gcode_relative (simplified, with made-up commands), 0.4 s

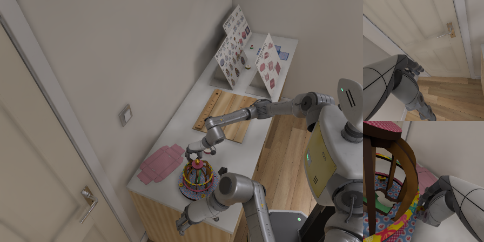R 627 -245 51, 10 13 -99, 99 -11 8, 9, tips 16 36 134, 27 61 135, 7 61 135, -11 46 60. L 569 249 414, 0 0 -100, -96 -29 0, 104, tips 9 10 133, 25 -112 135, 6 -113 135, -11 -113 131. Base. Camera 531 625 1310, 11 -68 -73, -99 -8 -7

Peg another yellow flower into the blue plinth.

T1 G91 G1 X-3.9 Y12.9 Z-2.0 A0.0 B0.9 C0.0 S0.0
